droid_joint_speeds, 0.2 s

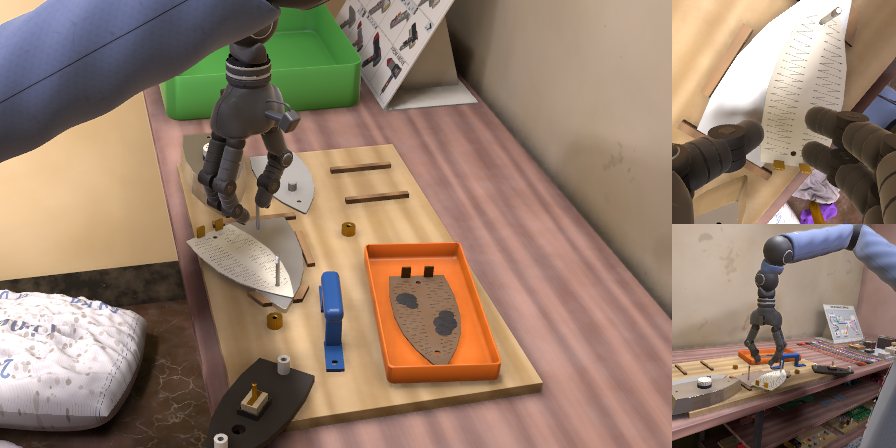R joints 126 26 -112 125 -71 25 -19, 583 -67 105, -3 -6 -100, -91 -42 6, 31, tips 0 -28 177, 15 26 178, -15 26 178. Torso joints 548. Base. Camera 221 -1218 830, 33 78 -53, 93 -38 3

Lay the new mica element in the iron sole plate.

[0.21, -0.17, -0.22, 0.01, 0.22, 0.10, -0.56, 0.86, 0.000, 0.015, 0.000, 0.000, -0.015, 0.000, 0.000, -0.015, 0.000, 0.001, 0.000, 0.000, 0.00]
